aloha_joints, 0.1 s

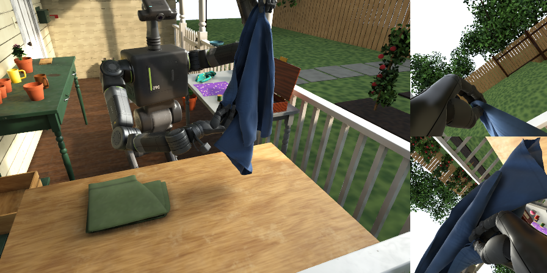R joints 52 11 -25 67 122 -73 107, 548 24 385, -9 68 73, -3 73 -68, 0, tips 17 51 120, 28 56 126, 4 57 125, -13 51 122, -28 53 109. L joints 107 26 -37 86 51 -88 28, 542 146 686, 61 -17 -77, -75 20 -64, 0, tips 15 -48 121, 23 -58 127, 5 -58 125, -13 -50 122, -28 -52 109. Torso joints 330. Base. Camera 1219 -529 756, -72 49 -50, 56 83 0
[1.868, 0.462, -0.650, 1.497, 0.884, -1.540, 0.488, 0.00, 0.015, -0.048, 0.121, 0.023, -0.058, 0.127, 0.005, -0.058, 0.125, -0.013, -0.050, 0.122, -0.028, -0.052, 0.109, 0.906, 0.186, -0.441, 1.178, 2.135, -1.271, 1.863, 0.00, 0.017, 0.051, 0.120, 0.028, 0.056, 0.126, 0.004, 0.057, 0.125, -0.013, 0.051, 0.122, -0.028, 0.053, 0.109, 0.330, 0.000, 0.000, 0.000]

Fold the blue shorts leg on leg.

[1.855, 0.485, -0.632, 1.499, 0.904, -1.536, 0.470, 0.00, 0.020, -0.076, 0.104, 0.019, -0.033, 0.115, 0.005, -0.047, 0.120, -0.013, -0.050, 0.122, -0.027, -0.052, 0.109, 0.903, 0.229, -0.437, 1.245, 2.092, -1.243, 1.841, 0.00, 0.021, 0.076, 0.104, 0.019, 0.036, 0.116, 0.005, 0.046, 0.120, -0.013, 0.051, 0.121, -0.028, 0.053, 0.109, 0.330, 0.000, 0.000, 0.000]
